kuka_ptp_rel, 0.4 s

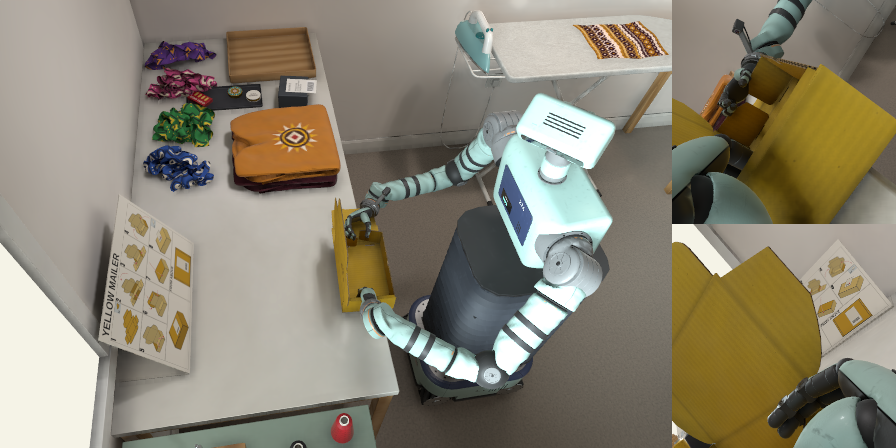R joints 10 20 -8 93 127 -46 6, 482 -116 71, 4 100 3, 99 -4 10, 26, tips 16 19 104, 18 57 105, 6 58 105. L joints 45 37 -34 87 108 -78 -44, 511 98 25, 16 -17 -97, 9 98 -16, 13, tips 12 -28 104, 18 -54 105, 3 -52 105. Torso joints 230. Base. Camera 754 755 1368, -13 -57 -81, -99 16 4

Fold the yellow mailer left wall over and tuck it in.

R: PTP_REL {A1 -0.01, A2 0.01, A3 0.04, A4 -0.01, A5 0.06, A6 -0.05, A7 -0.01}
R: SET_thumb({thumb_x -0.8, thumb_y -0.6, thumb_z 0.1})
R: SET_index({index_x 0.0, index_y 0.6, index_z -0.5})
R: SET_middle({middle_x 0.0, middle_y -0.1, middle_z 0.2})
L: PTP_REL {A1 0.02, A2 -0.01, A3 -0.02, A4 0.03, A5 -0.05, A6 0.00, A7 0.07}
L: GRIP(0.0)
L: SET_thumb({thumb_x 3.1, thumb_y -27.0, thumb_z -12.7})
L: SET_index({index_x -1.0, index_y 18.2, index_z -6.2})
L: SET_middle({middle_x -0.4, middle_y 10.6, middle_z -4.7})
